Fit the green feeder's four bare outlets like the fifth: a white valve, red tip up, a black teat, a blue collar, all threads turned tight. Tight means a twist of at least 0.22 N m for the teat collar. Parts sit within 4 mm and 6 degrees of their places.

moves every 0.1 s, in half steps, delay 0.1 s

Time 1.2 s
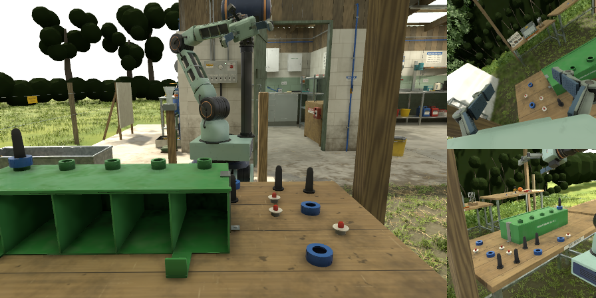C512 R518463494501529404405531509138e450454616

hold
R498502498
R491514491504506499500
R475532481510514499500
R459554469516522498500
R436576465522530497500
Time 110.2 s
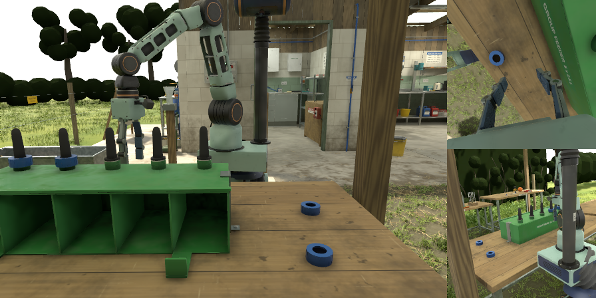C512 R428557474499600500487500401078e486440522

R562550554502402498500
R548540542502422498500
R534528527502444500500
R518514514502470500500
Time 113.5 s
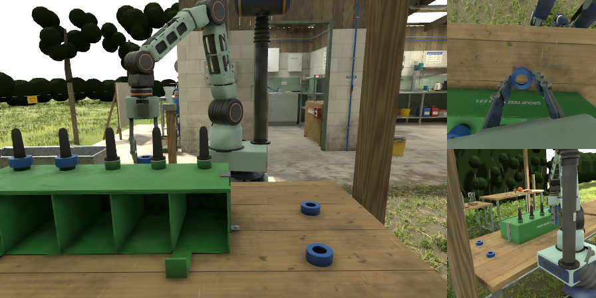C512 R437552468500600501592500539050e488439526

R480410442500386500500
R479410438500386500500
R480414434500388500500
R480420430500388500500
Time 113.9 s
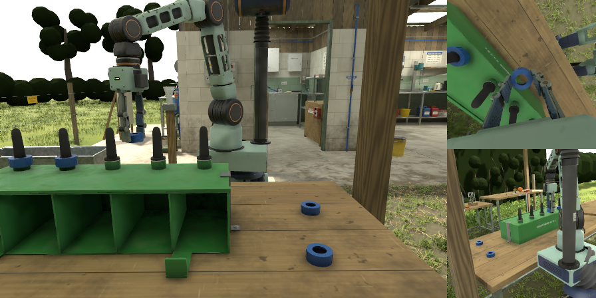C512 R432532456500600501530499595050e486440523

R481436422500390500500
R482456416500396500500e444530447
R483480422500412500500
R485498439498434500500
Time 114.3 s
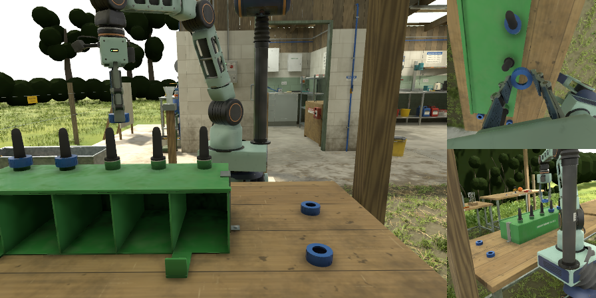C512 R428517439499600501451499587050e476445513

R492506461498458500500
R497504482
R499502496500496500500
hold
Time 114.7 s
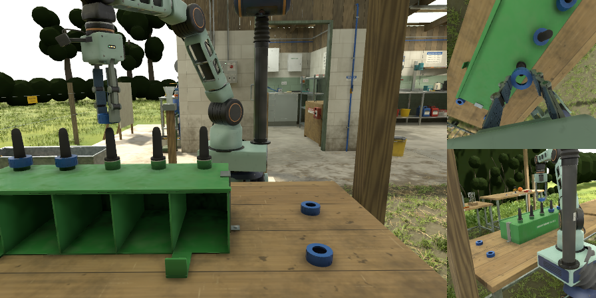C512 R426517431499600501426499567050e471450506

hold
R500522500
R500544500
R500566498
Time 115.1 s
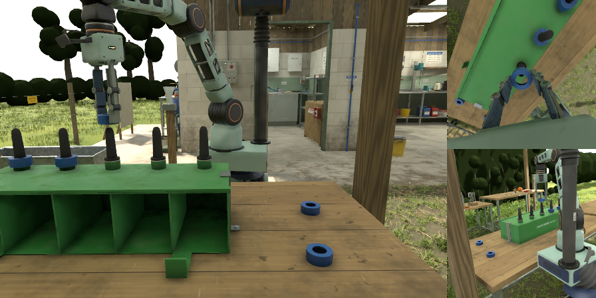C512 R426519431499600501425499566050e470450506

R500574500
R500570500
R498560500
R498544500
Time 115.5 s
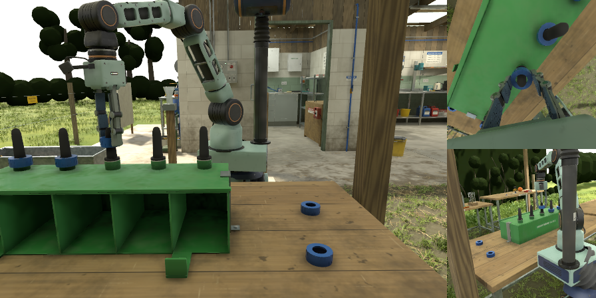C512 R426534430499600501425499566050e469450506

R500530500
R500520502
R500514500
R500508500
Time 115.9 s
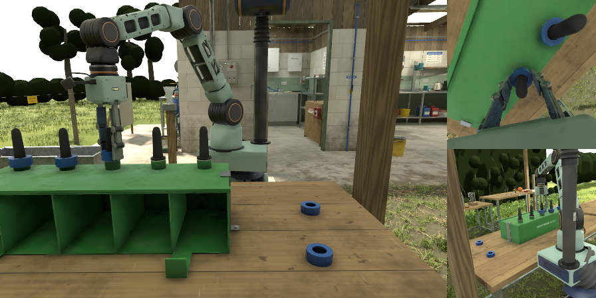C512 R426541430499600501425499566050e468451505

hold
R500500500
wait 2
R500504500
R500506500500508500500
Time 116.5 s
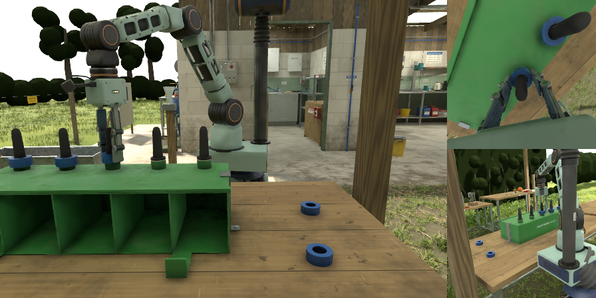C512 R426542431499600501425499566050e468451505

R500506500500550500500
R500502500500594500500
R500502500500612500500
R502502500500618500500
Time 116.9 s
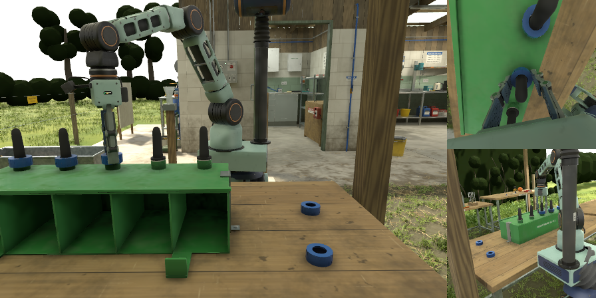C512 R426543431500600501463499593050e469451504

R502502500500618500500
R502502500500618500500
R502502500500620500500
R502502500500620500500
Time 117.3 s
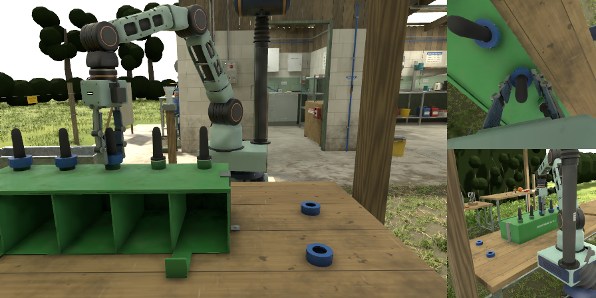C512 R426543431500600501548499588050e473451501

R500502500500618500500
R500502498500618500500
R500502498500616500500
R500502498500616500500
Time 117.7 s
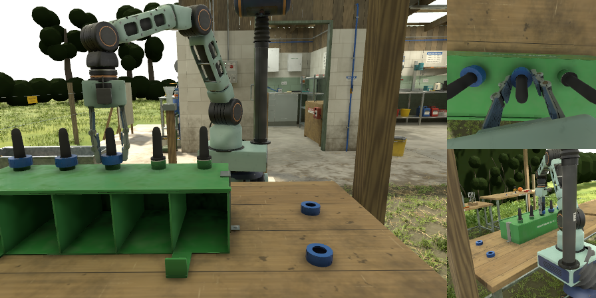C512 R426543431500600501596500529050e476451499

R500502498500618500500
R500502498500620500500
R500504498500618500500
R498504498500618500500
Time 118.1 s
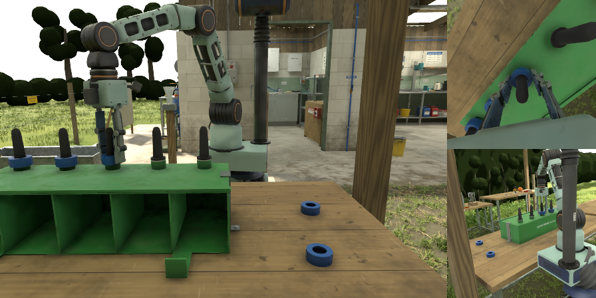C512 R426543431500600501577500436050e480451497

R498504498500618500500
R498504498500618500500
R498504500500618500500
R498504500500620500500
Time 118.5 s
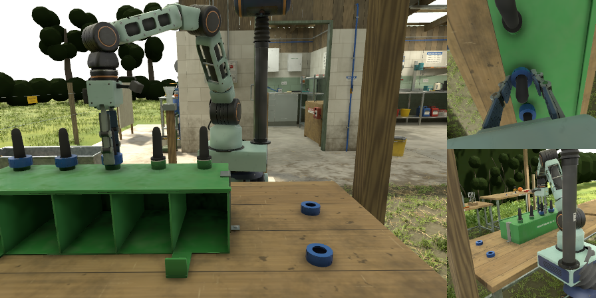C512 R426543431500600500500500400050e483452494

R498504500500620500500e523510478
R498504500500618500500
R498504500502618500500
R498504500502616500500
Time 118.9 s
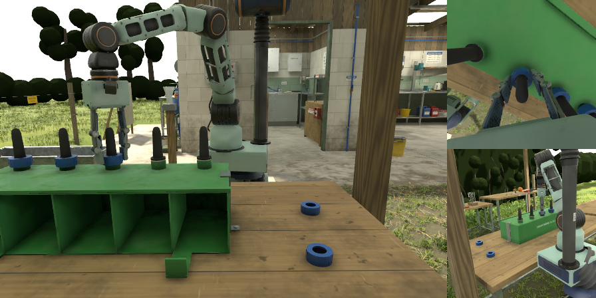C512 R426543430499600500422500437050e488454490

R498504502500618500500
R498504502500616498500
R498504502502616498500
R500504502502612498500
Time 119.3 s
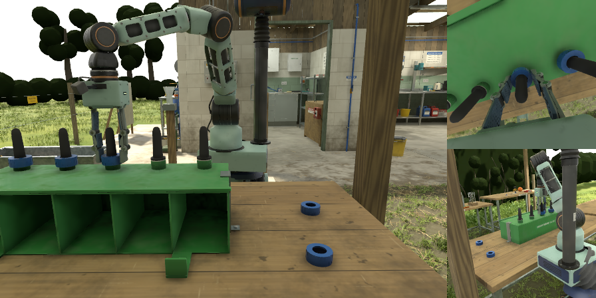C512 R426543430499600500400499509050e492456487

R500502502502570498500
hold
hold
hold
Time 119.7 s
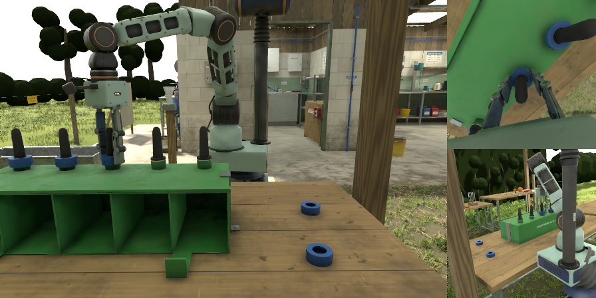C512 R426543430499600501419499558050e495458484

R500502502500500498511
hold
hold
hold
R500500498500474500500
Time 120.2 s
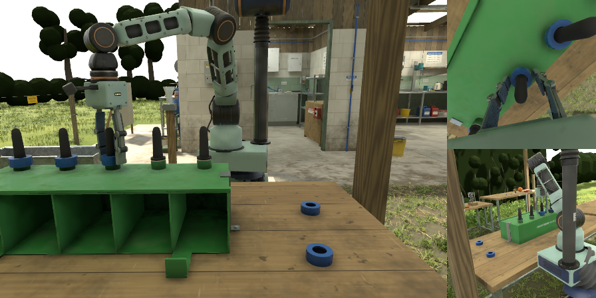C512 R426544431500600500419499558061e495458484

R500500498500428500500
R498498500500396500500
R498498500500384500500
R500498500500382500500
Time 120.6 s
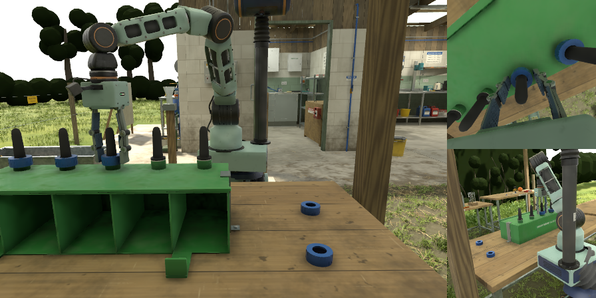C512 R426544430500600501401500517061e492456486

R502500500500382500500
R500500500498384500500
R500500500498384500500
R500500500500384500500
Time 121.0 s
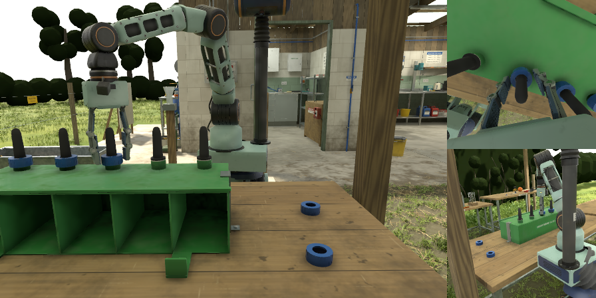C512 R426544430500600501424500435061e488454490

R500500500500384500500
R500500500500382500500
R500500500500384500500
R500500500500386500500
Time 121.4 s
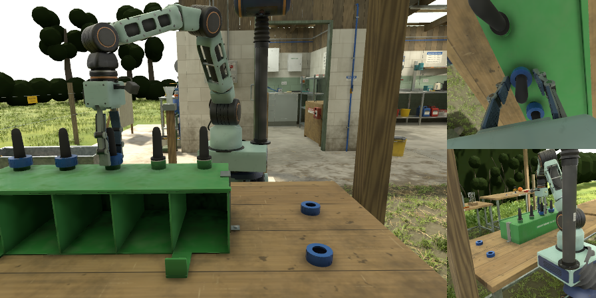C512 R426544431500600501502501400061e484452494

R500500500500384500500
R500500500500384500500
R500500500500384500500
R500500500500384500500
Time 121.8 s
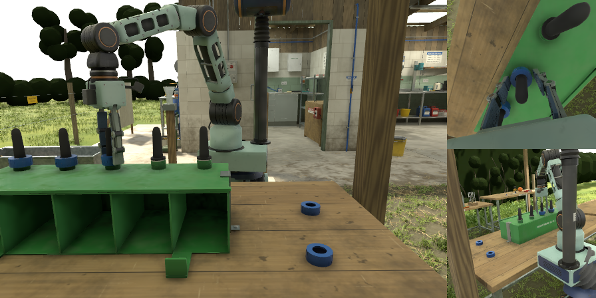C512 R426544430500600501578501437061e480452496

R500500500500384500500
R500500500500382500500
R500500500500384500500
R500500500500384500500
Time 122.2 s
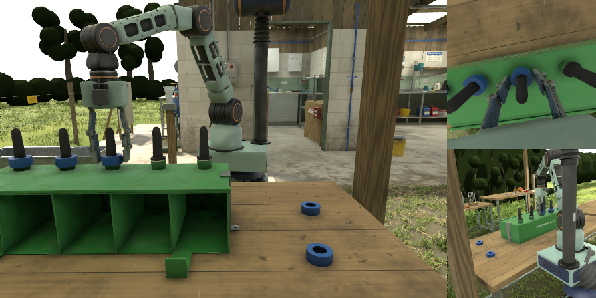C512 R426544430500600501598500519061e476451499

R500500500500384500500
R500500500500382500500
R500500500500382500500
R500500500500410500479
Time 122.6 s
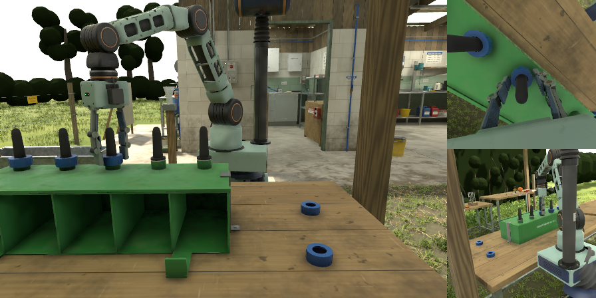C512 R426544430500600501549499587061e473451501

R500500500500456500500
R500500500500490500500
R500500500
hold
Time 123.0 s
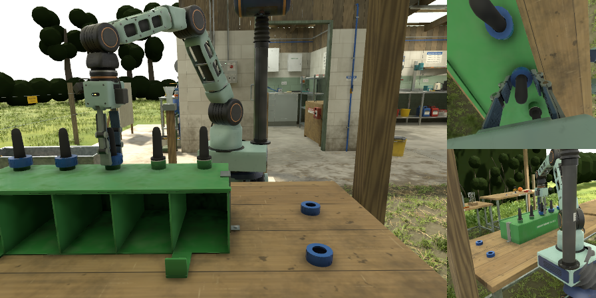C512 R426544431500600501510499600050e471451502

hold
R500500500500526500500
R500500500500572500500
R500500500500606500500
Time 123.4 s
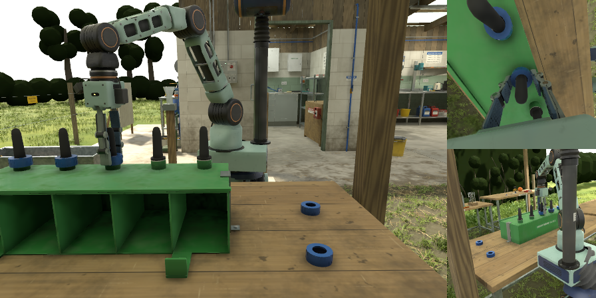C512 R426544431500600501512499599050e471451502

R500500500500616500500
R500500500500616500500
R500500498500616500500
R500500498500616500500
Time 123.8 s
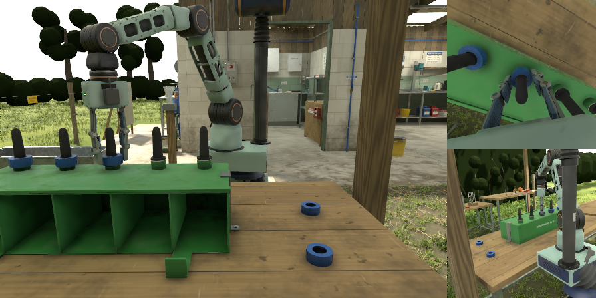C512 R426544431500600501578500563050e475451500

R500500498500616500500e522500485
R500500498500616500500
R500500498500616500500
R500500498500618500500
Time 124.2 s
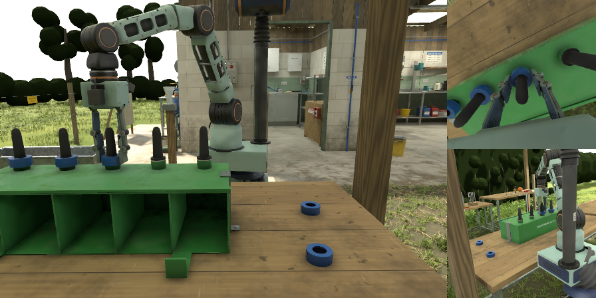C512 R426544431500600501598500482050e479451497

R500500498500618500500
R500500498500616500500
R500500500500618500500
R500500500500618500500
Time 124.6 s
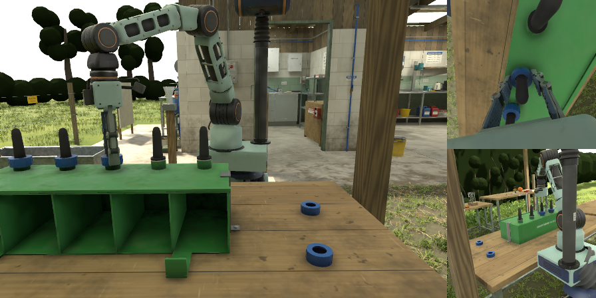C512 R426544431500600501540501408050e482452495

R500500500500618500500
R500500500500618500500
R498500500500616500500
R498500500500616500500
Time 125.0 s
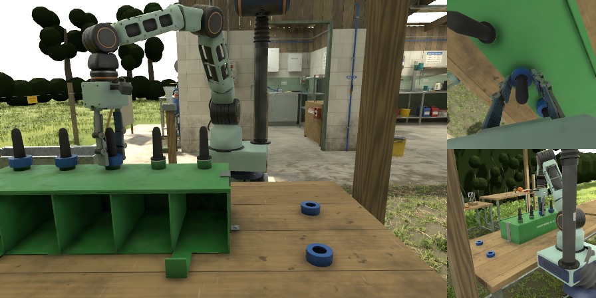C512 R426544431500600500465500406050e486453492

R498500500500618500500
R500498500500616500500
R500496500500616500500
R500496500500618498500
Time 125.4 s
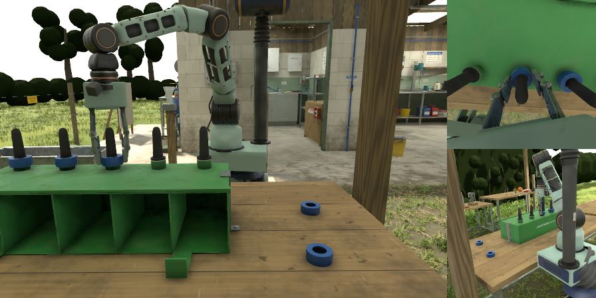C512 R426544430499600500403499477050e490454488

R500494500500618498500e523518475
R500494500500592498500
R500492500500544498500
hold
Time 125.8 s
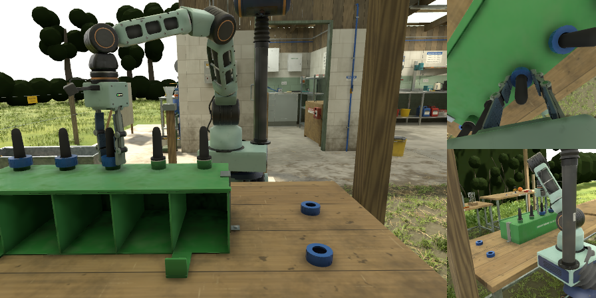C512 R426544430499600501416499554050e495458484

hold
R500492500500500498511
hold
R500496502
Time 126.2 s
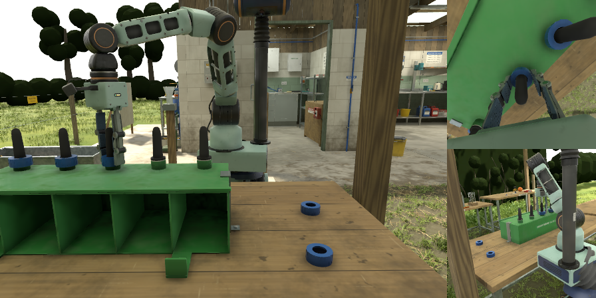C512 R426543430499600501419499559052e495458483

hold
R500504502500490500500
R500506502500450500500
R500508500500406500500
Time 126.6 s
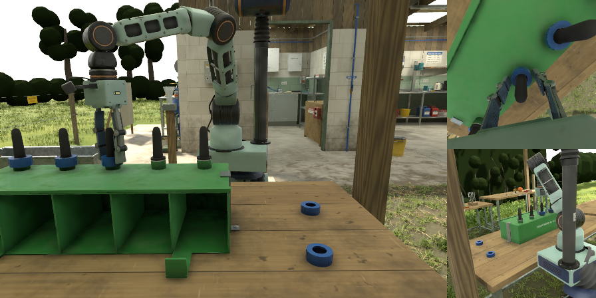C512 R426543430500600501418500558061e495458483

R500506500500384500500
R500502500500378500500
R500498500498380500500
R500498498498380500500
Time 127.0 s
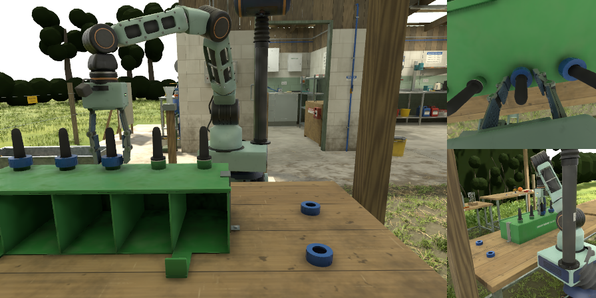C512 R426544431500600501402500482061e491455487

R502500500500380500500
R500500500500380500500
R500500500500380500500
R500500500500380500500
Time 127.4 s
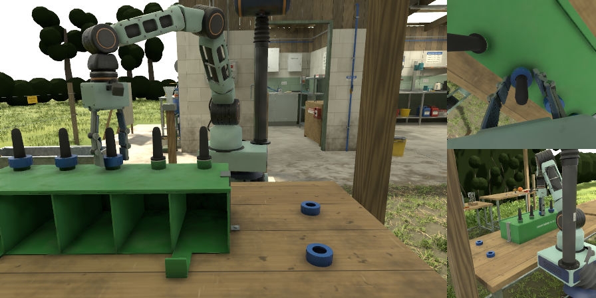C512 R426544430500600501453501412061e486453491

R500500500500378500500
R500498500500380500500
R500500500500382500500
R500500500500388500479
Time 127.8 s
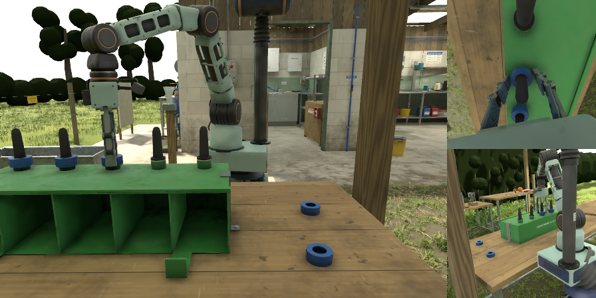C512 R426544431500600501540501408061e482452495

R500500500500430500500
R500500500500474500500
R500500500
hold
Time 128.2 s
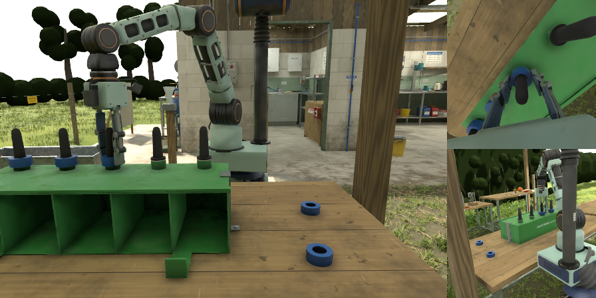C512 R426544430499600501581501442050e480452496

hold
R500500500500508500500
R500494500500550500500
R500486500500596500500
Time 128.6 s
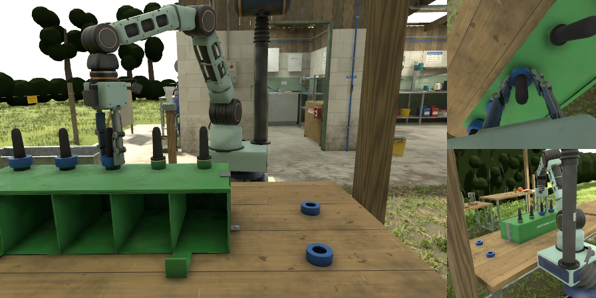C512 R426544430499600501580501440049e480452496

R500486500500616500500
R500486500500620500500
R500486500500620500500
R500486500500620500500
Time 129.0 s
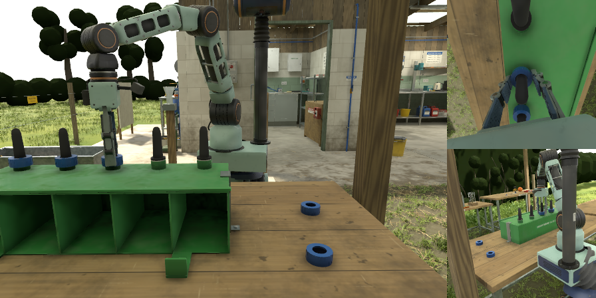C512 R426544431500600501514501401049e483452494

R500486500500620500500
R500486500500622500500
R500486500500624502500
R500488500500622502500e527508478
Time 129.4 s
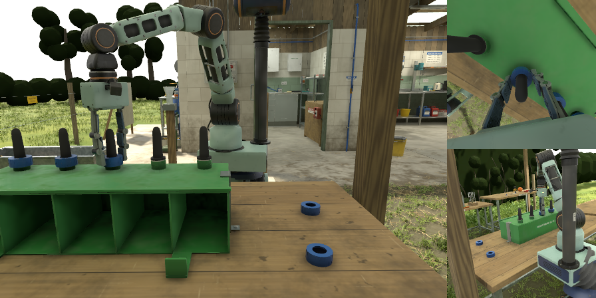C512 R426544431500600501432501427049e487453491

R500488500500620500500
R500490500500622500500
R500490500500622500500
R500494502500620502500
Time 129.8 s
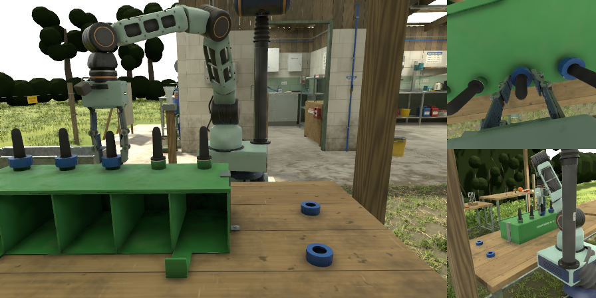C512 R426543430500600501400500494050e492455486

R500496502500578500500
hold
R500500502502510500500
hold
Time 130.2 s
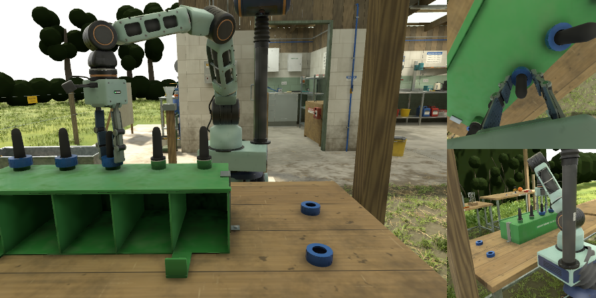C512 R426542430500600500417500556050e495457484

hold
R500500502500504500516
hold
hold
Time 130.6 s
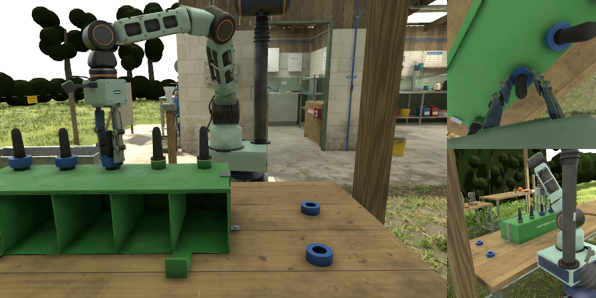C512 R426542430500600500418500557051e494457484

hold
hold
hold
R500476516500500500512
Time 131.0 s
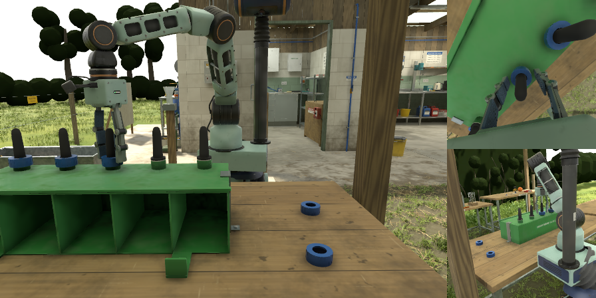C512 R426542431500600500419500558066e495457484

R503446532500498500500
R516414540500480500500
R535400535500460500500
R563394519500440500500
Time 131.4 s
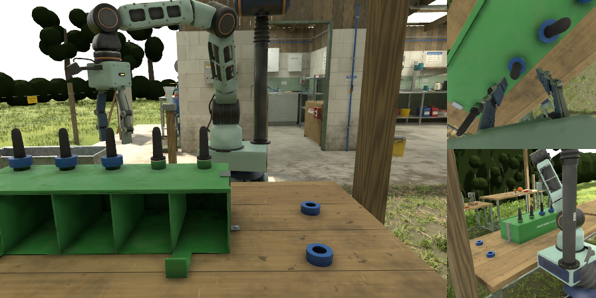C512 R428529437500600500413500550078e496452491

R587404498502426500500
R607430470502420500500
R620460450502418500500
R624488438502418500500
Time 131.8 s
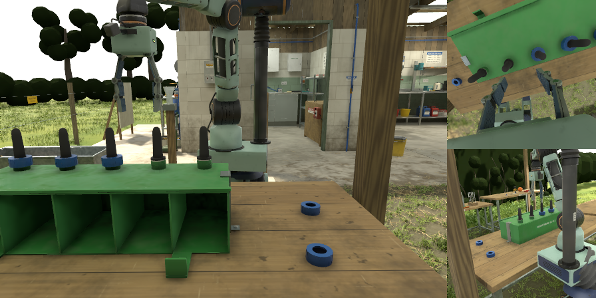C512 R448511435499600500400499498078e501445504

R624508434502420500500
R622520434500420498500
R624528436500420498500
R618536439500422498500
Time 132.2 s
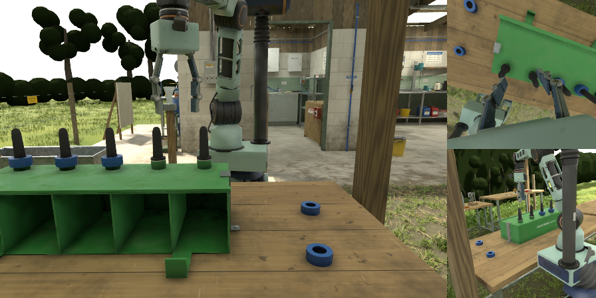C512 R474513420499600501419499441078e506445503

R619546440500420498500
R613554443498420498500
R611564444498420498500
R605572442498420498500
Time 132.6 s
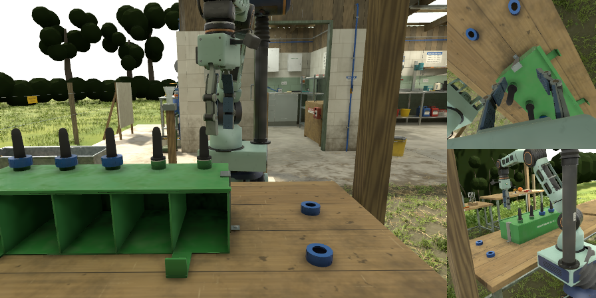C512 R500524408499600501467500405078e512450496

R599580445500420498500
R591588446500422498500
R587594445498422498500
R581596446498422498500
